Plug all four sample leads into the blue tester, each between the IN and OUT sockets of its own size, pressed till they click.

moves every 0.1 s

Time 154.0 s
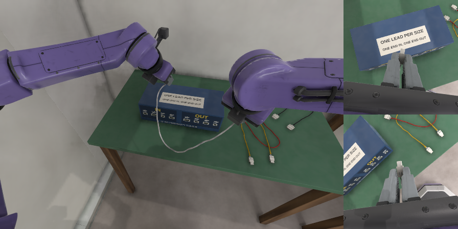C547 R548580325525587543572512432011e602516257 L497580367531580551579509439011e406543300

hold
hold
hold
hold
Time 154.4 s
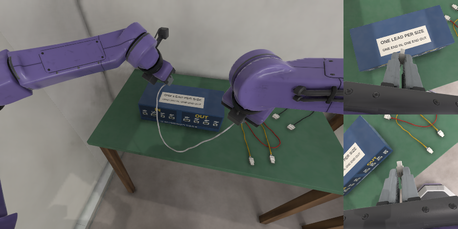C547 R548581325525587542572512432011e602516256 L497581367531580551579509439011e406542298

hold
hold
hold
hold
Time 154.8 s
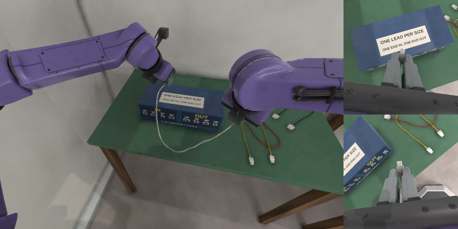C547 R547581325525587542572512432011e602516256 L497580367531580551579509439011e406542298

hold
hold
hold
hold
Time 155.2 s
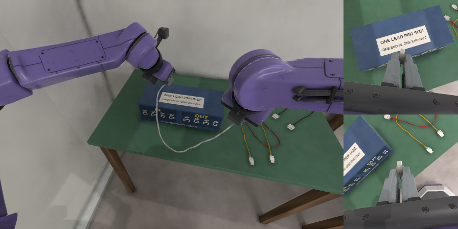C547 R548581325525587542572512432011e602516256 L497580367531580551579509439011e406543299

hold
R498514503500494500500 L495514492500495500500
R496529506500488499500 L489529484500489499500
R494546509499481498500 L484545476499484499500
